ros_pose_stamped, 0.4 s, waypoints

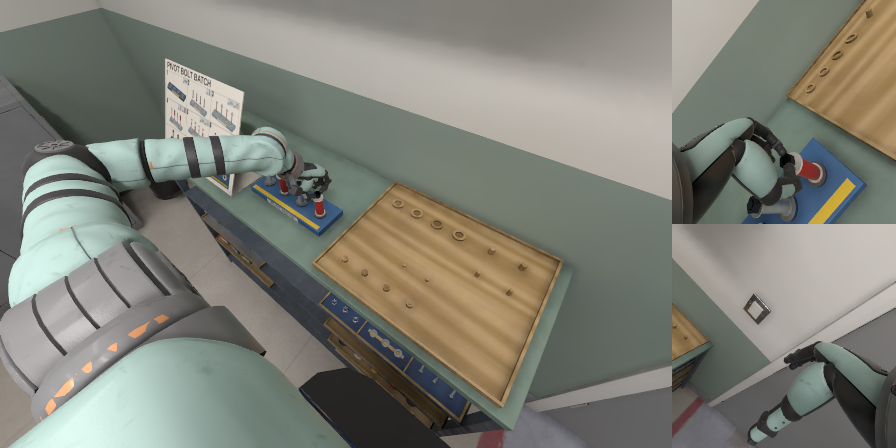R 404 -351 508, 0 0 -100, 100 0 0, 81, tips 13 -10 103, 18 89 104, 3 90 105. L 427 427 94, -2 0 -100, -99 11 2, 5, tips 15 -26 90, 15 -51 91, 5 -36 57. Base. Head 40 47. Camera 96 52 582, 46 44 -77, 64 -76 -6
right_pose: {position: {x: 0.4042, y: -0.3511, z: 0.5076}, orientation: {x: -0.707, y: -0.707, z: 0.000, w: 0.001}}
right_gripper: {position: 0.0806}
right_thumb: {thumb_x: 0.0126, thumb_y: -0.0104, thumb_z: 0.1033}
right_index: {index_x: 0.0178, index_y: 0.0890, index_z: 0.1043}
right_middle: {middle_x: 0.0034, middle_y: 0.0896, middle_z: 0.1053}
left_pose: {position: {x: 0.4265, y: 0.4269, z: 0.0940}, orientation: {x: 0.667, y: -0.745, z: -0.007, w: 0.005}}
left_gripper: {position: 0.0055}
left_thumb: {thumb_x: 0.0147, thumb_y: -0.0255, thumb_z: 0.0901}
left_index: {index_x: 0.0153, index_y: -0.0509, index_z: 0.0914}
left_middle: {middle_x: 0.0055, middle_y: -0.0363, middle_z: 0.0569}
base: {forward: 0.0000, left: 0.0000, turn_left: 0.000}
head: {pan: 0.702, tilt: 0.819}

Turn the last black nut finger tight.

right_pose: {position: {x: 0.4054, y: -0.3510, z: 0.5073}, orientation: {x: -0.707, y: -0.707, z: 0.001, w: 0.001}}
left_pose: {position: {x: 0.4290, y: 0.4272, z: 0.0940}, orientation: {x: 0.320, y: -0.948, z: -0.003, w: 0.001}}
left_gripper: {position: 0.0000}
left_thumb: {thumb_x: 0.0157, thumb_y: -0.0317, thumb_z: 0.0880}
left_index: {index_x: 0.0163, index_y: -0.0447, index_z: 0.0889}
left_middle: {middle_x: 0.0055, middle_y: -0.0363, middle_z: 0.0542}
base: {forward: 0.0000, left: -0.0002, turn_left: 0.000}
